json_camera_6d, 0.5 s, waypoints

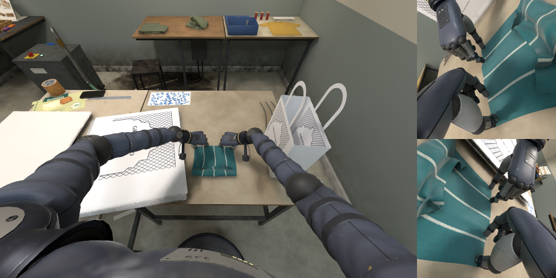R 99 48 876, 1 36 93, -97 -21 9, 22, tips 13 19 125, 15 69 126, 6 43 74, -10 41 66, -21 39 59. L -42 43 880, 1 36 93, -98 18 -6, 21, tips 13 -21 124, 15 -71 126, 6 -44 74, -10 -40 66, -22 -39 59. Base. Camera 743, 0 -61 -80
{"right": {"position": [0.099, 0.048, 0.876], "rotation": [-0.232, 0.908, -0.349, -0.973, -0.212, 0.093], "gripper": 0.022, "thumb": [0.013, 0.019, 0.125], "index": [0.015, 0.069, 0.126], "middle": [0.006, 0.043, 0.074], "ring": [-0.010, 0.041, 0.066], "little": [-0.021, 0.039, 0.059]}, "left": {"position": [-0.042, 0.043, 0.880], "rotation": [0.186, 0.916, -0.354, -0.982, 0.177, -0.059], "gripper": 0.021, "thumb": [0.013, -0.021, 0.124], "index": [0.015, -0.071, 0.126], "middle": [0.006, -0.044, 0.074], "ring": [-0.010, -0.040, 0.066], "little": [-0.022, -0.039, 0.059]}, "base": [0.000, 0.000, 0.000]}

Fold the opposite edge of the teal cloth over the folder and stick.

{"right": {"position": [0.091, 0.050, 0.879], "rotation": [-0.232, 0.907, -0.353, -0.973, -0.214, 0.089], "gripper": 0.007, "thumb": [0.015, 0.030, 0.125], "index": [0.016, 0.058, 0.126], "middle": [0.006, 0.043, 0.074], "ring": [-0.010, 0.041, 0.066], "little": [-0.021, 0.039, 0.059]}, "left": {"position": [-0.034, 0.045, 0.881], "rotation": [0.186, 0.915, -0.357, -0.982, 0.178, -0.056], "gripper": 0.008, "thumb": [0.015, -0.029, 0.125], "index": [0.016, -0.059, 0.126], "middle": [0.006, -0.044, 0.074], "ring": [-0.010, -0.040, 0.066], "little": [-0.021, -0.039, 0.059]}, "base": [0.000, 0.000, 0.000]}
